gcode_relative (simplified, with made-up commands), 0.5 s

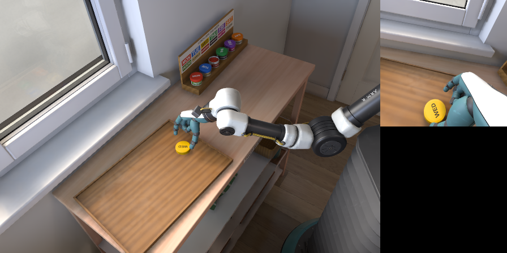R 658 -219 50, 34 30 -89, 67 -74 1, 46, tips 15 5 125, 15 89 125, 6 44 74, -10 40 66, -21 39 59. Base. Camera 555 459 848, 8 -67 -74, -100 -3 -8

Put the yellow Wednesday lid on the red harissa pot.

G91 G1 X3.2 Y5.5 Z-12.9 A0.7 B0.2 C0.1 S40.8
M100 (thumb) 0.0 3.4 0.0
M100 (index) 0.0 -4.0 0.0
